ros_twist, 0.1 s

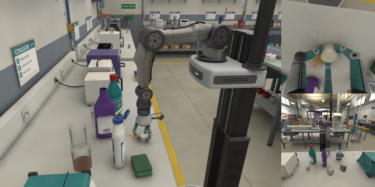R 372 81 917, -1 0 -100, 41 91 -1, 32, tips 0 -21 122, 21 12 122, -19 11 122. Camera 459 938 1504, -8 -92 -39, -100 8 1

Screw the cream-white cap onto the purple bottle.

twist: {linear: {x: 0.006, y: -0.004, z: 0.064}, angular: {x: 0.00, y: 0.01, z: 0.17}}
gripper: {position: 0.017}
thumb: {thumb_x: 0.000, thumb_y: 0.000, thumb_z: 0.000}
index: {index_x: 0.000, index_y: 0.000, index_z: 0.000}
middle: {middle_x: 0.000, middle_y: 0.000, middle_z: 0.000}
